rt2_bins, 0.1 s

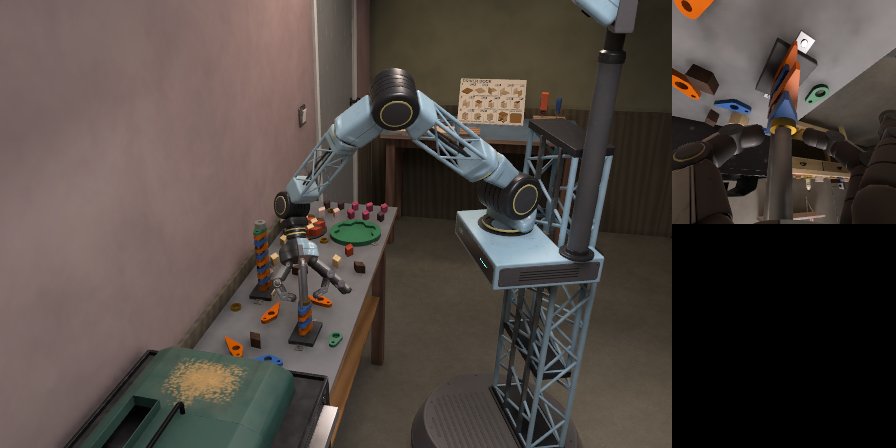R 674 96 122, -7 55 -83, -99 -11 1, 46, tips 0 -36 158, 30 121 160, 0 33 160, -30 122 159. Base. Camera 708 1483 1017, -8 -90 -43, -99 10 -2

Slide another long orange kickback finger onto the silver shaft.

0 128 128 128 128 128 128 177 128 128 128 128 128 128 128 128 128 128 128 128 128 128 128
